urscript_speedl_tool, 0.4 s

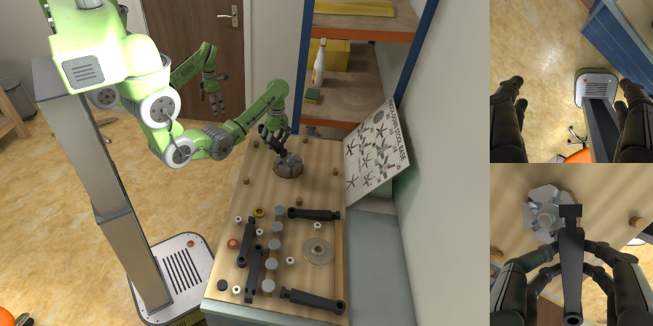R 108 853 998, 1 100 0, -87 1 -50, 24, tips 18 -19 146, 18 21 146, -18 20 146, -18 -19 145. L -169 828 1248, 0 100 0, 48 0 -88, 126, tips 18 74 147, 18 -74 147, -18 -74 147, -18 74 147. Base. Camera 991, -1 70 72, 100 2 0

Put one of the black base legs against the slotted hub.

speedl(in_tool([-0.101, -0.046, 0.104, -0.01, 0.00, -0.47]), a=5) # right
rq_move(236) # right
set_thumb([0.000, 0.000, 0.000]) # right
set_index([0.000, 0.000, 0.000]) # right
set_middle([0.000, 0.000, 0.000]) # right
set_ring([0.000, 0.000, 0.000]) # right
speedl(in_tool([0.000, -0.002, 0.001, 0.00, 0.00, 0.00]), a=5) # left
rq_move(0) # left
set_thumb([0.000, 0.000, 0.000]) # left
set_index([0.000, 0.000, 0.000]) # left
set_middle([0.000, 0.000, 0.000]) # left
set_ring([0.000, 0.000, 0.000]) # left
set_base([0.000, 0.000, 0.000])
